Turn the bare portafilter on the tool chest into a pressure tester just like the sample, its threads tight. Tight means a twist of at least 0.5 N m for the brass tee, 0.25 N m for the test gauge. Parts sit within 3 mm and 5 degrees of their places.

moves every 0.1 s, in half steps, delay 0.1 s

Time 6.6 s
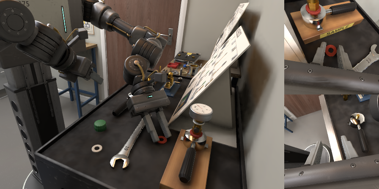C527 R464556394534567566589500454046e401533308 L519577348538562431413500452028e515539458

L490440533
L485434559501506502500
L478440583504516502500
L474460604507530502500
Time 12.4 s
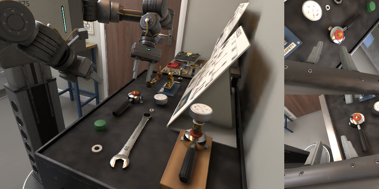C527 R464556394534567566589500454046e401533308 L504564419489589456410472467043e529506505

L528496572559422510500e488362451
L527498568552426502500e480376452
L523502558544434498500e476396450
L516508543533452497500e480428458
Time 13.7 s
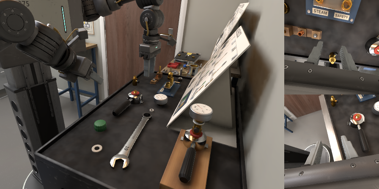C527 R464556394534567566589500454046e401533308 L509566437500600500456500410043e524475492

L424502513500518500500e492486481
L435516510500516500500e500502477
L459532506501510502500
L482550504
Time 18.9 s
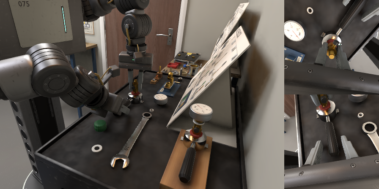C527 R486577383535567565588500452046e407539313 L498568404500600500401500512021e514473458

hold
hold
hold
hold
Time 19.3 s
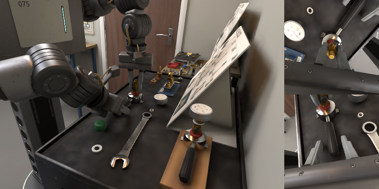C527 R486578383535567565588500452046e407539313 L498568404500600500401500512021e514473458

hold
R500500500500500500464 L499500498500542500500
L499502498500584500500
L500502500500610500500
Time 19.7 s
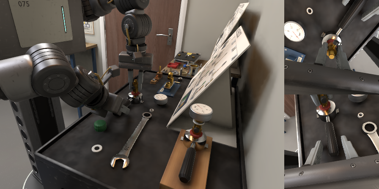C527 R487578383535567565588500452041e407539313 L498568404500600500404500528021e513472457

L500502500500612500500
L500502500500612500500e489480496
L500502500500610500500
L500502500500610500500
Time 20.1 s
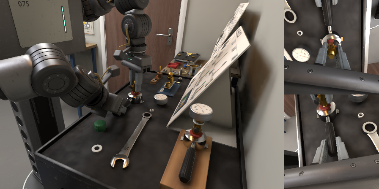C527 R486578383535567565588500452022e407538313 L498569404500600500449500586021e511469456

L500502500500612500500
L500502500500612500500
L500502500500604500535e485480494
L500502500500570500500
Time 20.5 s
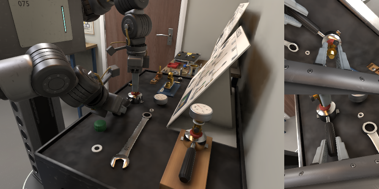C527 R486578383535567565588500452022e407539313 L498569404500600500521500598021e509466456

hold
hold
hold
hold
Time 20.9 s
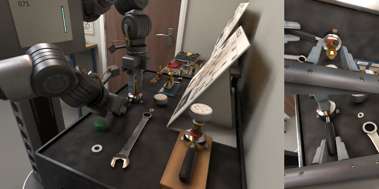C527 R486578383535567566588500453022e407539313 L498569404500600500542500591056e508465455

L500498500500492500500
L500496500500454500500
L500492500500410500500
L500484500500382500500
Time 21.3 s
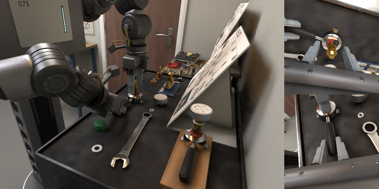C527 R486578383535567566588500453022e407539313 L498568404500600500524500597056e509466456

L501478502500376500500
L501476502500376500500
L498476501500374500500e505500509
L500480500500374500500e503500508
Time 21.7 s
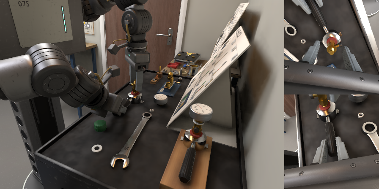C527 R486578383535567565588500453022e407539313 L498564404500600500445500583056e511467458

L500484500500376500500
L500492500500376500500
L500498500500374500500
L500500500500374500500
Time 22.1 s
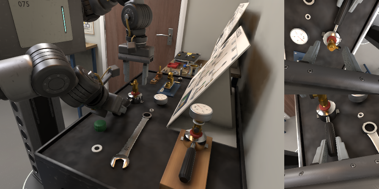C527 R486578383535567565588500452022e407539313 L498562404500600500401500514056e513470459

L500500500500376500500
L500500500500376500500e503504500
L498502501500376500500e496492498
L498500501500376500500
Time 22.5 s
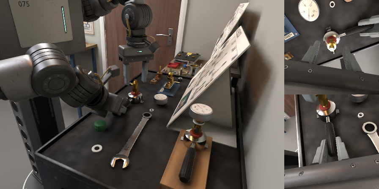C527 R486578383535567566588500453022e407538313 L498562404500600500424500435056e514471459

L500500500500376500500e502504499
L500500500500376500500e497496500
L500500500500376500500
L498500501500376500500e502506499
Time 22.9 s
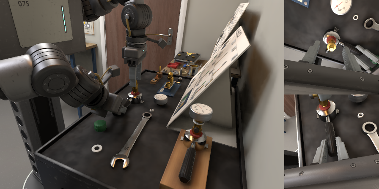C527 R486578383535567566588500453022e407539313 L498562404500600500498500400056e514471459

L500498500500376500500e500494503
L500500500500374500500
L500500500500374500468e503504500
L500500500498374501500e498496501
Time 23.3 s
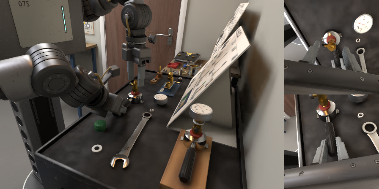C527 R486578383535567565588500452022e407539313 L498562404500600500573500432056e514472459

L500500500498376501500
L500500500500376500500e502502503
L500500500500376500500
L500500500500376500500e499498498
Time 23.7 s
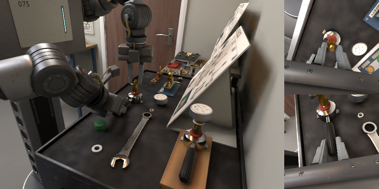C527 R486578383535567565588500452022e407539313 L498562404500600500600500509024e514472459

L500500500498382501476e498496501
L500498500498422501500
L498500501500466500500
hold
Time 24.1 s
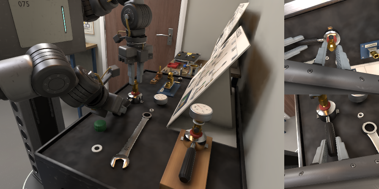C527 R486578383535567565588500452022e407539313 L498562404500600500574500568011e514472459

hold
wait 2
L500500500501500502500
hold
hold
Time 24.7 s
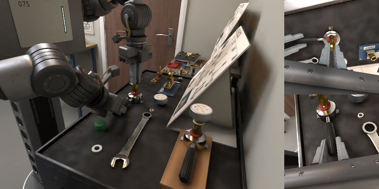C527 R486578383535567566588500452022e407539313 L498562404500600500573500569010e514472459

hold
L500500500500546500500
L500502500500594500500
L500502500500622500500e492480499
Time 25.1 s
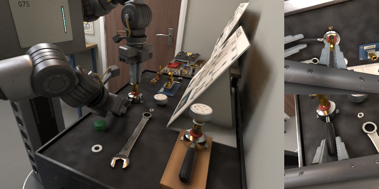C527 R486578383535567566588500452022e407539313 L498562404500600500584500554010e514471459

L500502500500624500500
L500502500500624500500
L500502500500624500500e488480497
L500502500500624500500
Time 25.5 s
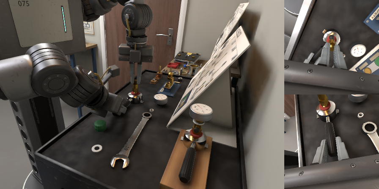C527 R486578383535567565588500452022e406539313 L498562404500600500596500473010e512467459

L500502500500624497500
L500502500500626497500e485480494
L500502500500626500500
L500502500500624500500
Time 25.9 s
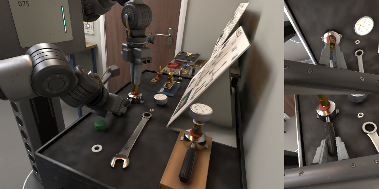C527 R486578383535567565588500452022e407539313 L498562404500600500545500411010e509463458

L500502500500626500500e484478495
L500502500499626498500
L500502500499624498500
L500502500499624498500e484480492
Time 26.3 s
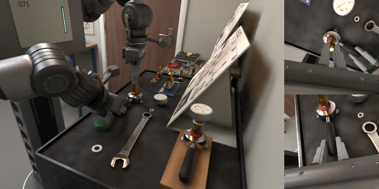C527 R486578383535567565588500452022e407539313 L498562404500600500463500407010e506460457

L500502500500624500500e491490495
L500502500500626500500e498498497
L500502500500626500500
L500502500500626500500e503502500
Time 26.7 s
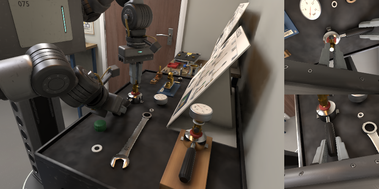C527 R486578383535567565588500452022e407539313 L498562404500600500406500466010e505458457

L500502500499624498500
L500502500500624500500e501502502
L500502500500624500500e501502502
L500502500500624500500
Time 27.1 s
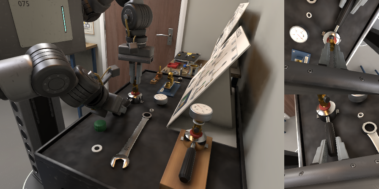C527 R486578383535567565588500452022e407539313 L498562404500600500412500548010e505458457

L500502500500624500500e504504502
L500502500499626498500
L500502500500626500500
L500502500500626500500
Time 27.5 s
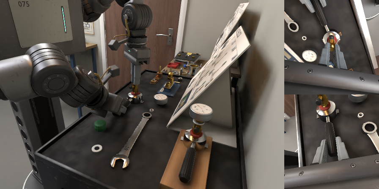C527 R486578383535567565588500452022e407539313 L498562404500600500477500597010e504457456

L500502500500616500518
L500502500500578500500
L500502500500536500500
hold
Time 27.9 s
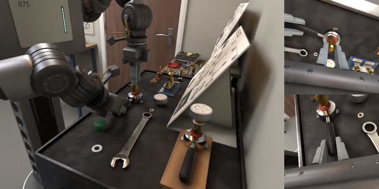C527 R486578383535567566588500452022e407539313 L498562404500600500541500591028e502456456

L500498500499492498500
L500498500500452500500
L500498500500410500500
L500500500500382500500
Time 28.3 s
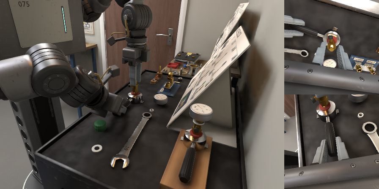C527 R486578383535567565588500452022e407539313 L498562404500600500524500597028e504457456

L500500500500376500500
L500500503500374500500e514516505
L501500502500376500500
L500500500500376500500
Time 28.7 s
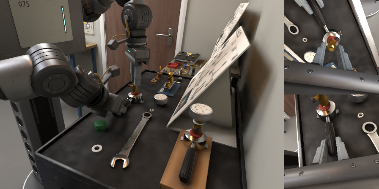C527 R486578383535567566588500452022e407539313 L498562404500600500444500583028e507460457

L500500500500376500500
L500500500500374500500
L498500501500376500500e512516503
L500500500500376500500
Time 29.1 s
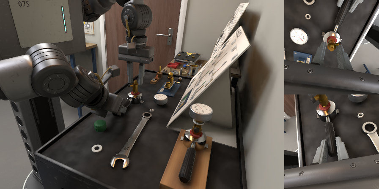C527 R486578383535567566588500452022e407539313 L498562404500600500401500513028e510465458

L500500500500376500500
L500500500500376500500
L500500500500376500500e510516503
L500500500500376500500
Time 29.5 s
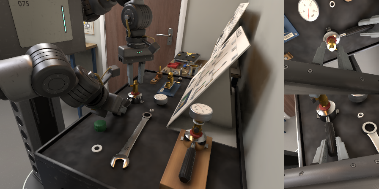C527 R486578383535567566588500452022e406538313 L498562404500600500424500435028e512468459

L500500500500374500500
L498500501500374500500
L500500500500374500500e507516502
L500500500500376500500e500500500
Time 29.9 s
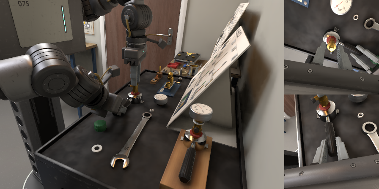C527 R486578383535567566588500452022e406539313 L498562404500600500498500400028e514472459

L500500500500376500500e497494500
L498498501500376500500
L498500501500376500496e503506500
L500500500500376500500e503506500
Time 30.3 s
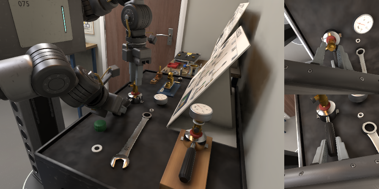C527 R486578383535567565588500452022e407539313 L497562404500600500573500432028e514473459

L500500500500376500500e496490501
L500500500498376501500e498496501
L500500500498376501500
L500500500498374501500e507514502
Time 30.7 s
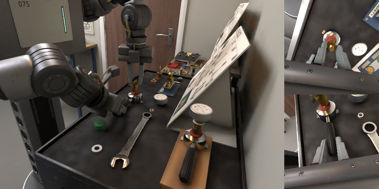C527 R486578383535567565588500452022e407539313 L498562404500600500600500509024e514472459

L500500500501382502476
L500500500500422500500
hold
L500500500500494500500
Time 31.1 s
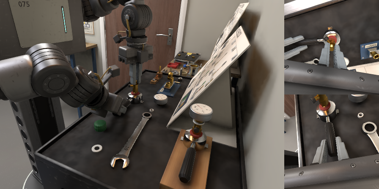C527 R486578383535567566588500452022e407539313 L498562404500600500573500568010e515475459

hold
hold
L498502501500548500500
L498502501500594500500e494484499
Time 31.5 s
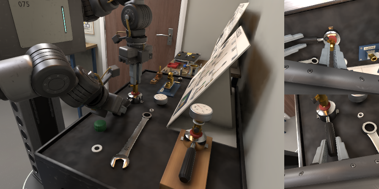C527 R486578383535567566588500452022e407539313 L498562404500600500574500568010e515474459

L498502501500622500500
L500502500500624500500
L500502500500624500500e490484497
L500502500500624500500
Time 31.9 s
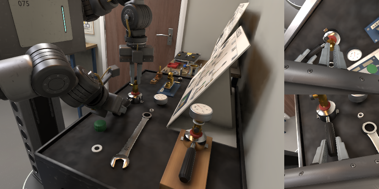C527 R486578383535567565588500452022e406539313 L498562404500600500600500494010e514471459

L500502500502624499500
L500502500502626499500e486478495
L500502500500624500500
L500502500500626500500
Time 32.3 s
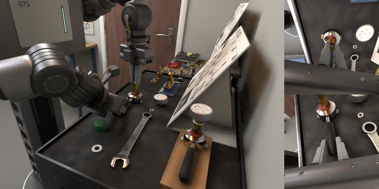C527 R486578383535567565588500452022e407539313 L498562404500600500562500422010e511467459

L500502500500624500500e486478495
L500502500499626498500
L500502500499624498500
L500502500500626500500
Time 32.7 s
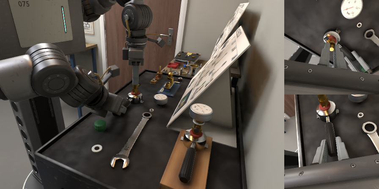C527 R486578383535567565588500452022e406539313 L498562404500600500483500401010e509463458

L500502500500626500500e482478494
L500502500500626500500
L500502500499626498500
L500502500499626498500
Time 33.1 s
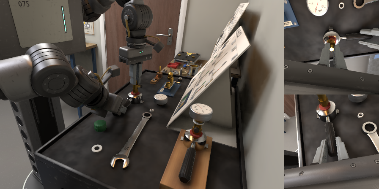C527 R486578383535567565588500452022e406539313 L498562404500600500415500447010e506459457

L500502500500624500500e496496498
L500502500500624500500
L500502500500624500500e503504500
L500502500500626500500
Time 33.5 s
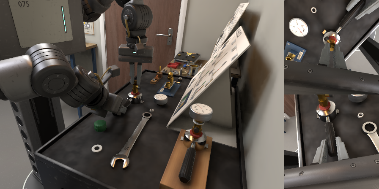C527 R486578383535567565588500452022e406539313 L498562404500600500404500528010e505458457

L500502500500626500500e499500498
L500502500499626498500e503504500
L500502500500624500500
L500502500500624500500
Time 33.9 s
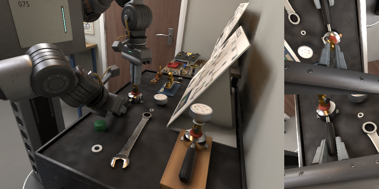C527 R486578383535567565588500452022e406539313 L498562404500600500457500590010e505458457

L500502500500626500500
L498502501500618500518
L498502501500578500500
L498502501500534500500
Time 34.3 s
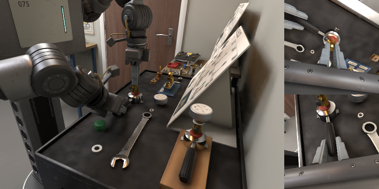C527 R486578383535567565588500452022e407539313 L498563404500600500535500594011e502456456

hold
L502498499500494500500
L502498499500454500500
L500500500500410500500
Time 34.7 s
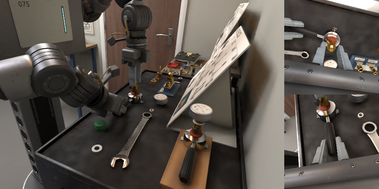C527 R486578383535567565588500452022e407539313 L498563404500600500539500592028e503456456

L500500500500382500500
L501500502500374500500e515516506
L500500500500374500500
L500500500500374500500
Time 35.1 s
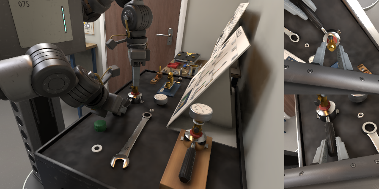C527 R486578383535567566588500452022e407539313 L498563404500600500463500593028e506459457

L500500500500376500500
L501500502500376500500
L498500501500376500500e512516503
L498500501500376500500
